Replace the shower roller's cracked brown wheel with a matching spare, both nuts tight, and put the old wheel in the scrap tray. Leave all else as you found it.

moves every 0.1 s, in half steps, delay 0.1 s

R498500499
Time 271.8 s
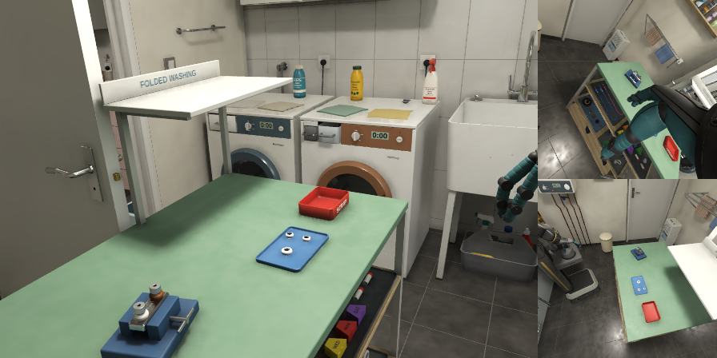C522 R581562361500600500402500518081t513490603i518589604m503590605e592562298

hold
Ri501500500
Rm501500500
Ri502500500m502500500
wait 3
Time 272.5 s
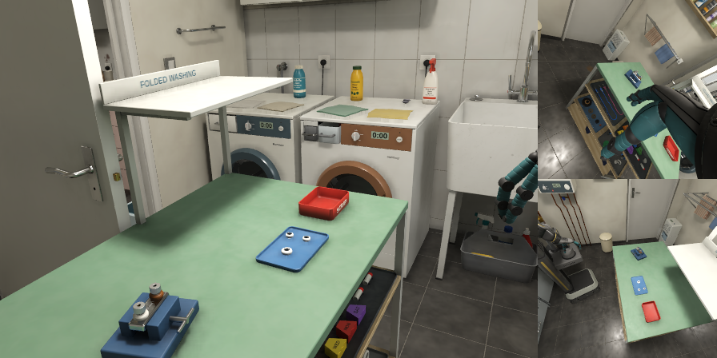C522 R581563361500600500402500518081t513490603i520589604m505590605e592561298

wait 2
B501498499
B505492496
B510484492
B515475487
B519467483
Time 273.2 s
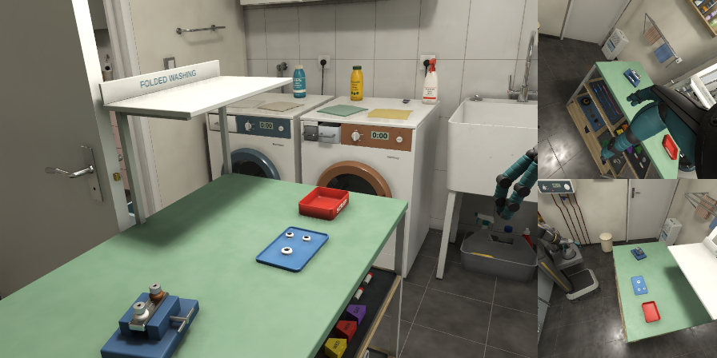C522 R580562366500600500402500520081t513490603i520589604m505590605e590561304

B524459479
B527453476
B530447473
B533443471
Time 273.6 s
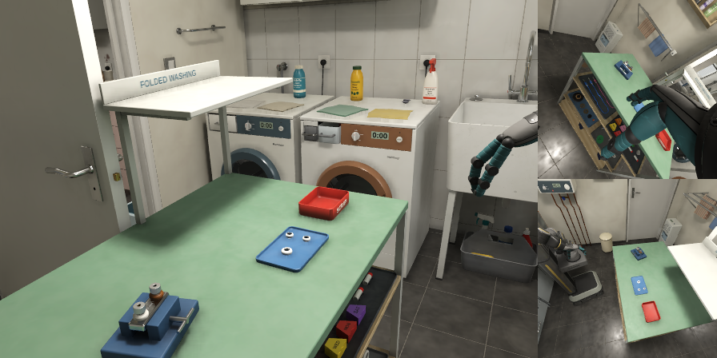C522 R581563386500600500403500526081t513490603i520589604m505590605e587561325

B535440469
B536438468
B536436468
B536436468
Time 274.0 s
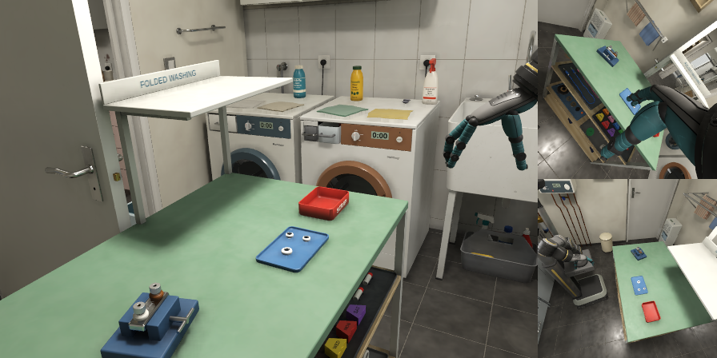C522 R583562410500600500406500533081t513490603i520589604m505590605e584561346

B535438469
B534442470
R498498499 B531446472
B529450475
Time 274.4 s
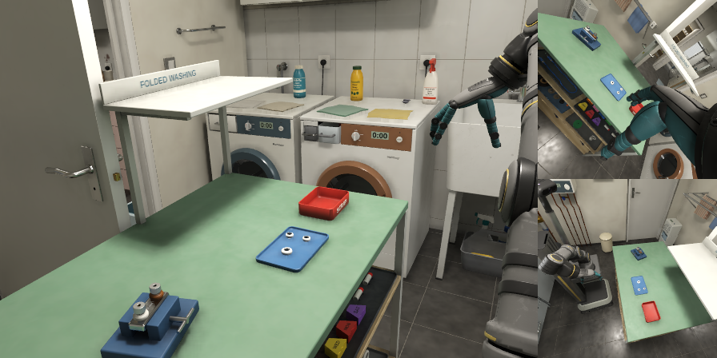C522 R587563439500600500409500542081t513490603i520589604m505590605e583561374

B525456478
B521463481
B517471485
B513480489
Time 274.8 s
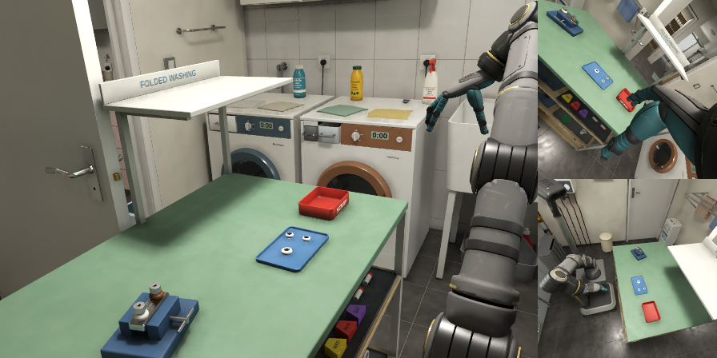C522 R593563461500600500412500548081t513490603i520589604m505590605e584562399

B507488494
hold
hold
hold
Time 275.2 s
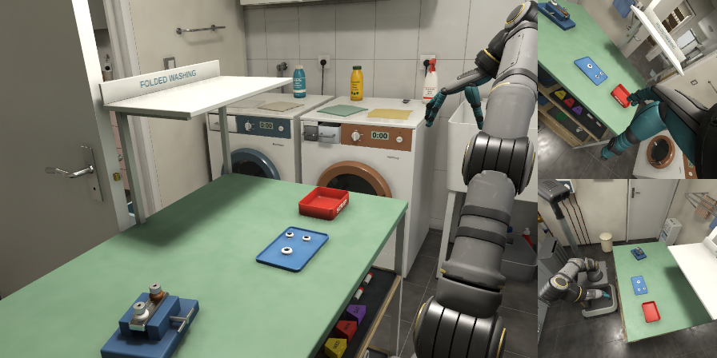C522 R595563466500600500413500549081t513490603i520589604m505590605e585562402

hold
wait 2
R497498501
R497490501e500490500
R497478501e500478500
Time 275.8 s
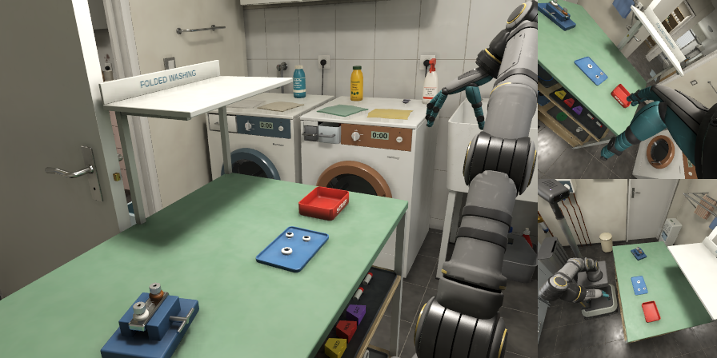C522 R595562465500600500413500549081t513490603i520589604m505590605e585562402

R497462501e499460497
R498448499e503454503
R498434499e509456510
R499430502e509452510
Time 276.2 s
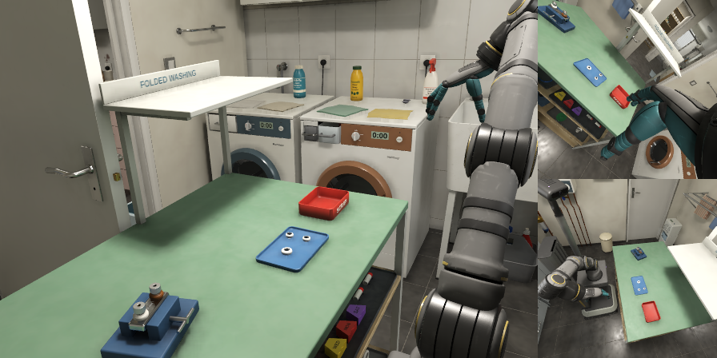C522 R594558465500600500413500549081t513490603i520589604m505590605e585557402

R499430502e506446507
R499432502e502440501
R497434501e498436499
R497432501e498436499
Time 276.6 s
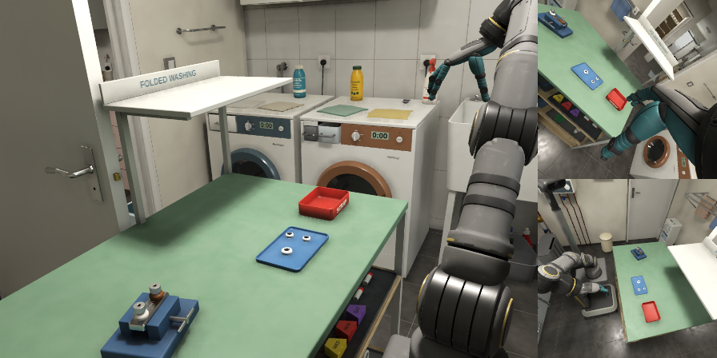C522 R595546465500600501413500550081t513490603i520589604m505590605e586547403

R497434501e498436499
R499434502e498436499
R499434502e498436499
R499436502e496436499
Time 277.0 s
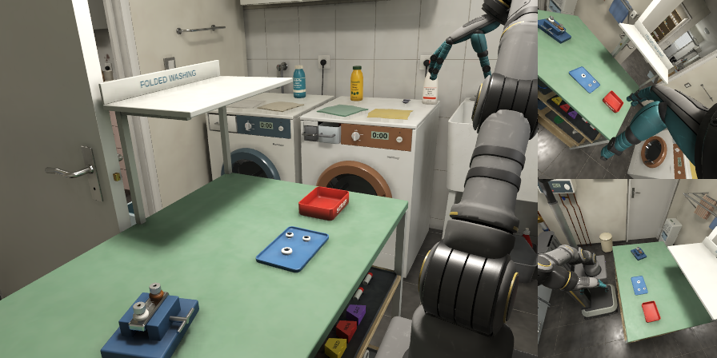C522 R594537465500600501413500550081t513490603i520589604m505590605e586539403

R497436501e496434499
R497436501e496434499
R497438501e494434498
R497446501e488426491
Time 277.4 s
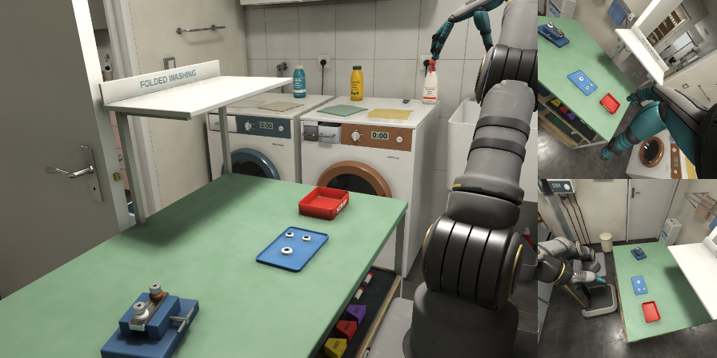C522 R594526465500600501413500550081t513490603i520589604m505590605e586527403

R499460502e489436490
R497474501e491458490
hold
R498494499
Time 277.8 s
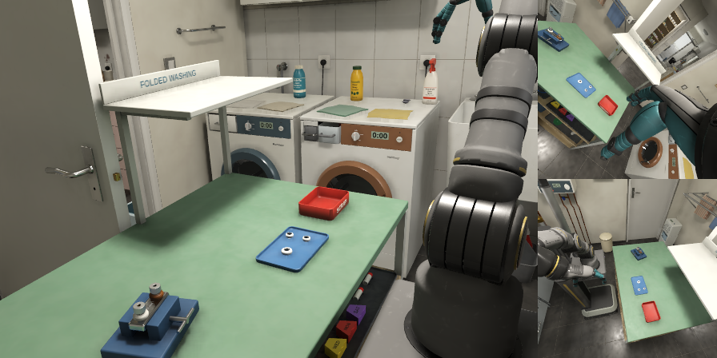C522 R595520465500600500413500549081t513490603i520589604m505590605e585519402

hold
hold
R487506506t500504501i500495501m500496500
R473514516t500507501i500492501m500492500
R451528529500502500500t500511501i500488501m500488500
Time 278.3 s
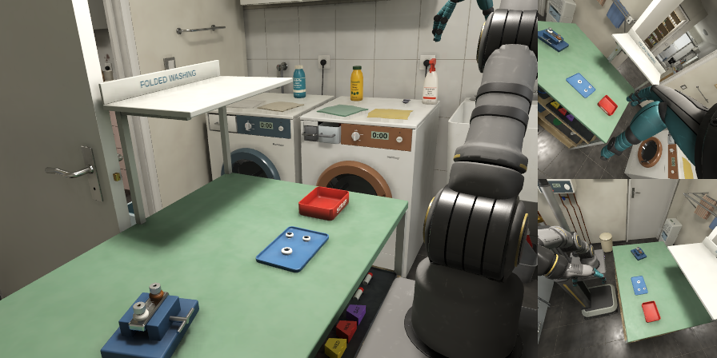C522 R595520465500600500413500549081t513490604i520588605m505589605e585518402

R430538540500504500500t500513500i500488500m500488500
R407550549t500512500i500489500m500488500
R389556553500506500500t500511500i500489500m500488500
R373558551t500513500i500489500m500488500
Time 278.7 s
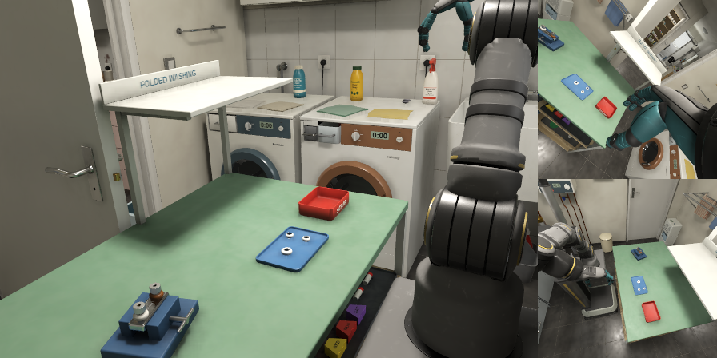C522 R586525471500600500414500551056t513505605i520573605m505574605e579515398

R366556546501504498500t500508500m500491500
R362554539501504498500t501514498i500494499m500494499
R360552534501504498500t500499500i500498500m500498500
R357550524500504500500t500502500i500497500m500497500
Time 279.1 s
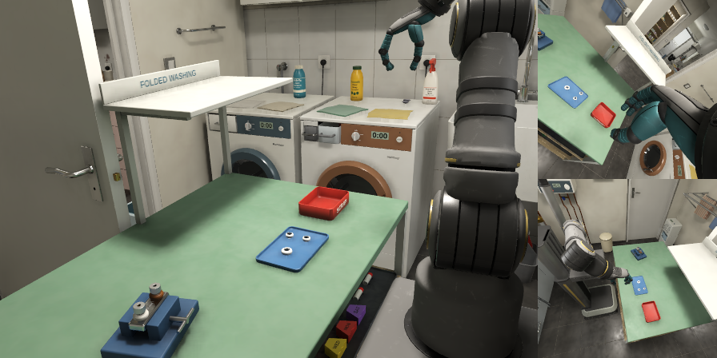C522 R563535479500600500415501553029t513519604i520561605m505562605e570511395

R356550515502504501500t501517496i499490498m500490497
R356550504502504501500t500501500i500498500m500498500
R355550496502504501500t500509498i500495499m500495499
R355548487500504500500t499492502i501504501m500504502
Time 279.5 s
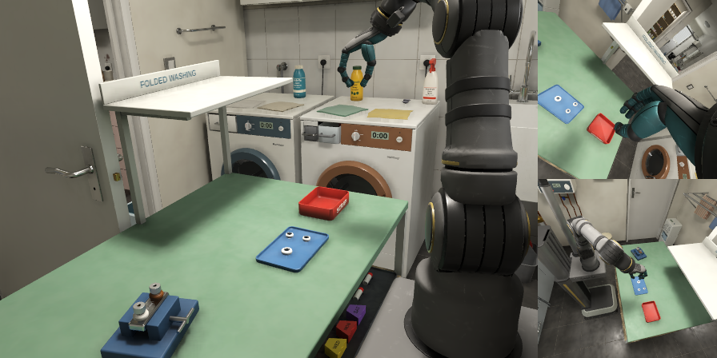C522 R544542481500600500416500554015t514527603i519555604m505555604e565510393

R356548481500504500500m500503501
R358548475500504500500
R357548471502504501500
R360548463
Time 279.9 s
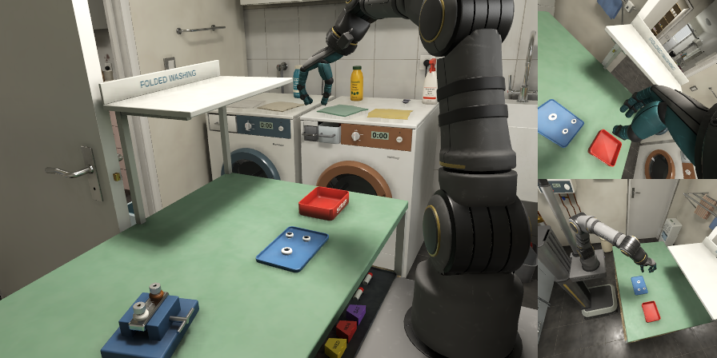C522 R519551478500600499417501556026t512520605i520558605m505559605e560509390

R363548454502504501500
R369550443
R374550432500504500500
R380550422
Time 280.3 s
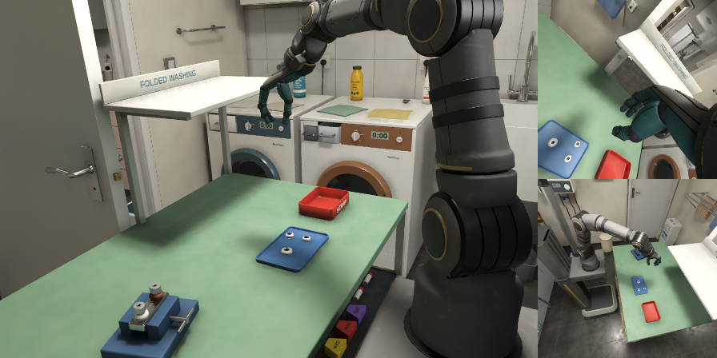C522 R500558472500600500418500558027t512520605i520559605m505559605e557509389

R384548415
R388548410500502500500
R391548407
R396550406502504501500
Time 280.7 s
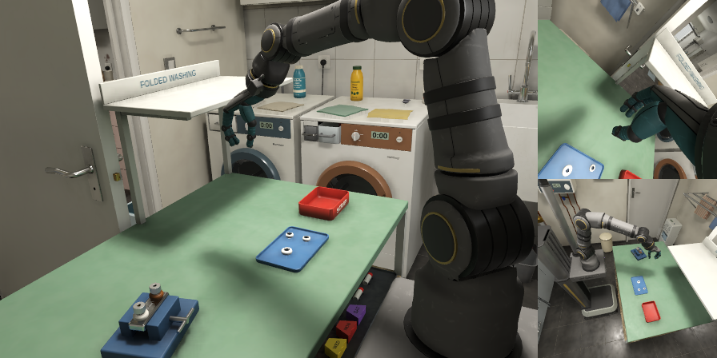C522 R482565459501600500419501559027t512520605i520559605m505559605e553508386

R400552406
R407552404499504502500
R416552403
R427552403499502502500
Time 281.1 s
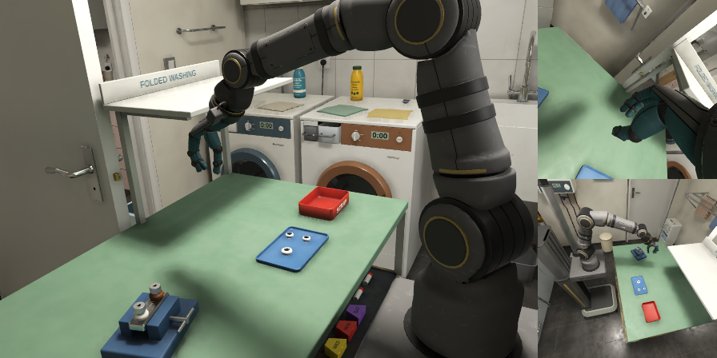C522 R466573445501600500420500560027t512520605i520559605m505559605e549508385

R437554404
R445556405500502500500
R454554406500502500500
R458554406
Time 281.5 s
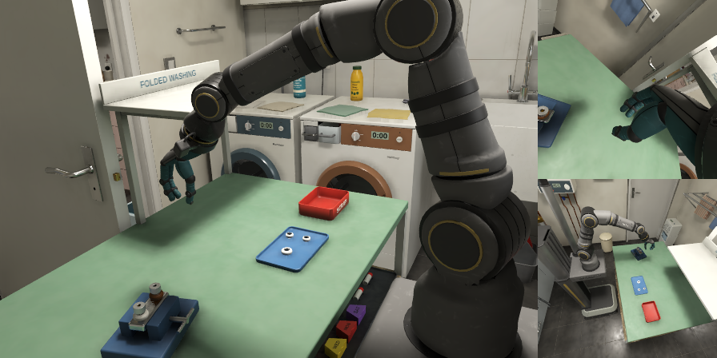C522 R456582430500600500421500561027t512520605i520559605m505559605e545509383

R464554408500502500500
R465554410
R467550415499502502500
R474542431
